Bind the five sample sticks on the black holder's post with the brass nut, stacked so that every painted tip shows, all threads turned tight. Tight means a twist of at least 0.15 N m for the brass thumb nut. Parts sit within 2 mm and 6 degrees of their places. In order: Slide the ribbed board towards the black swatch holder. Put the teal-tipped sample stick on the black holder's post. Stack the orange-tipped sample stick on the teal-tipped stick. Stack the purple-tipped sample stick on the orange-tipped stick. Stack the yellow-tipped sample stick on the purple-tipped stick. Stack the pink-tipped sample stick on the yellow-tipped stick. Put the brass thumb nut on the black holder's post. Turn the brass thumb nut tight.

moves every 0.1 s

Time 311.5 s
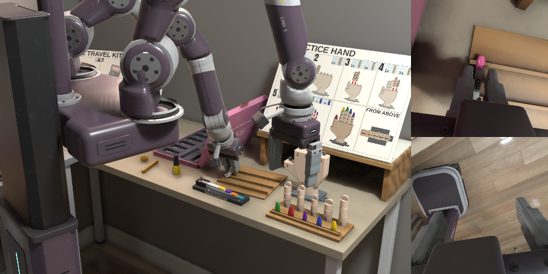C522 R542629503499600500560501420094e515507505 L518678619525587543586500450010e478563591

hold
L499500501
L499499500
L497494498
L496489495
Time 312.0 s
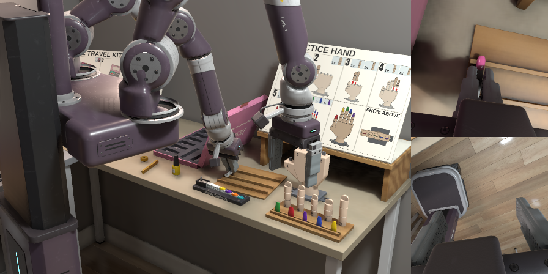C522 R542629503499600500560501420094e515507505 L518677619525587543586500450009e478562591

L497486490500504500500
L499486486500510500500
L500488481500519500500
L499491478500528500500
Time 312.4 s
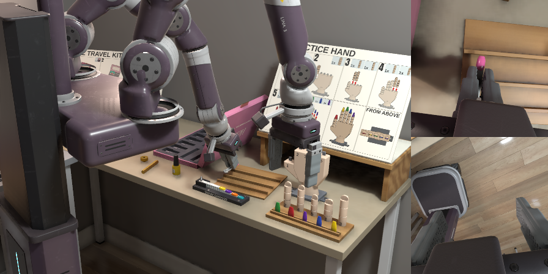C522 R542629503499600500560501420094e515507505 L518671613531587539578500437009e475557588

L497495476499537500500
L494497475499543500500
L491499481499539500500
L490500488499532500500
